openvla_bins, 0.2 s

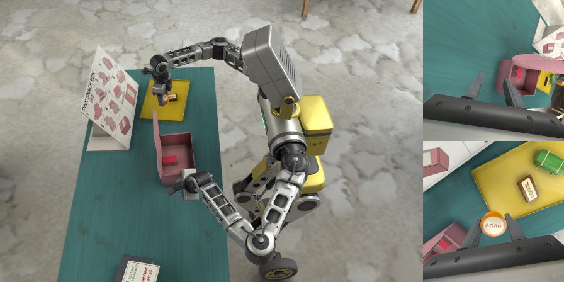R -217 -189 1809, 0 62 78, 27 -75 60, 49. L -116 177 1489, -39 22 89, -11 -98 19, 44. Base. Camera 1422, -1 -62 -78

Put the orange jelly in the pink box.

155 154 107 129 119 116 111 128 128 128 128 128 128 101 128 128 128
